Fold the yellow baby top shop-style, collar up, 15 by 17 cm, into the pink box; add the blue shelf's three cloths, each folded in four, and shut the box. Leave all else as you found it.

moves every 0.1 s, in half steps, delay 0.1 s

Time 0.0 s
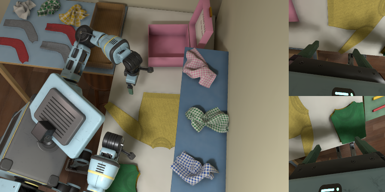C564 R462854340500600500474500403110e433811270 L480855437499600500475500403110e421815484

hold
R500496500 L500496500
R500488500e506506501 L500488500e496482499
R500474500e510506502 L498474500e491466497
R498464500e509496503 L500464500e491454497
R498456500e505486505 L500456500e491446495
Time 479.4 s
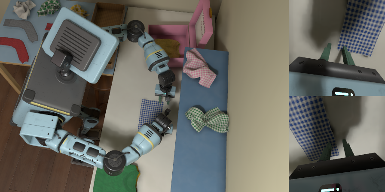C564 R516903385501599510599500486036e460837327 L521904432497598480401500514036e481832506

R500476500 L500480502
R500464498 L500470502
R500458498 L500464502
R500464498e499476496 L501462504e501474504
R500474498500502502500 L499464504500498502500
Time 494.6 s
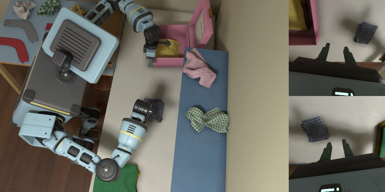C564 R491871386502600509487509401034e454826314 L503869478497598479487479403045e454815547

R491492467
R495496483502500502500
hold
R500500500
hold
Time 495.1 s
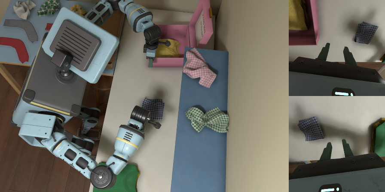C564 R490869381501599511487511401034e451826310 L503869478497598479487479403045e454815547

L501502496
L502510484502500500500
L501520469504500499500
L501528455506500499500
L504534445506500499500e539498462
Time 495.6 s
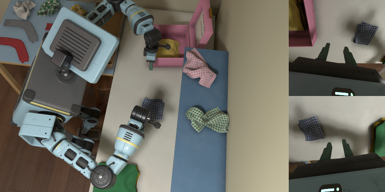C564 R490869381501599510487511401034e451826310 L503873472497598482487481403045e458816543

L503538439506500499500e543498453
L504540435506500499500e545502449
L504544433504500499500e545504440
L504544431504500499500
L504540433506500497500
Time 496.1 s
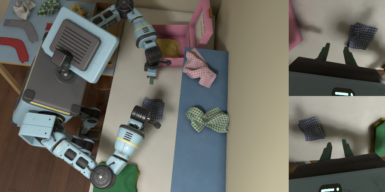C564 R490870381501599510487511401034e451826310 L504883456497599486487486402045e468816532

L504538437506500497500
L501536443504500499500
L502532449504500499500
L504526459504500497500
L501520469504500499500
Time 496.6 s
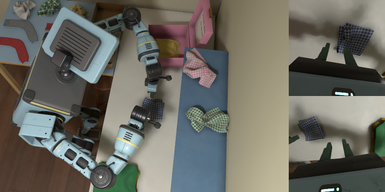C564 R490869381501599510487511401034e451826310 L505894440499600492487492401045e478820514

L502510484
L501502494
hold
hold
L498510498e501498496
L497522496
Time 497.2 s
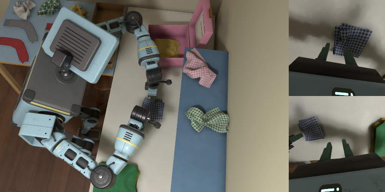C564 R490869381501599511487511401034e451826310 L505895437498600493487492401045e479820511

L497532496
L499536496
L497538496
L497534496
L497530496
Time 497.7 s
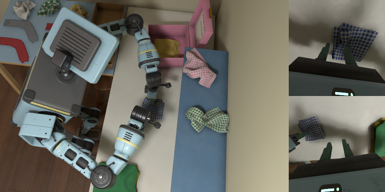C564 R490869381501599511487511401034e451826310 L504904436499600493487493401045e480825509

L497522496
L500514498
hold
L500506498
R502500500 L499506496500500500493
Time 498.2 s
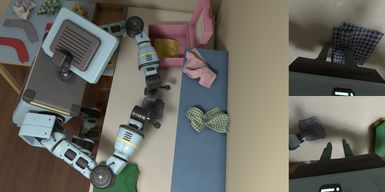C564 R490869381501599511487511401034e451826310 L504907436499600493487493401045e481827508

L499506492
L498504488498500500495
L498504488
L498504490498500500494
L498504490
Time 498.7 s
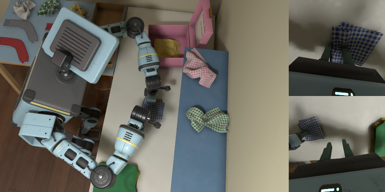C564 R490869381501599511487511401034e451826310 L504907434499600493487493401028e481827506

L499504492498500500495
L497504492
L497504494500500500495
L497504494
L499504494500500500494e502494490
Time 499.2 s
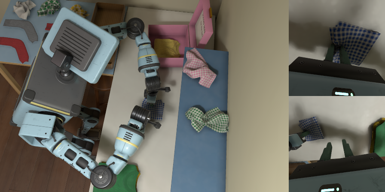C564 R490869381501599511487511401034e451826310 L504907433499600493487493401019e481827505

L499504494e502496490
L499506494500500500496
L497506494
L497506496502500500497
L497506496502500502495
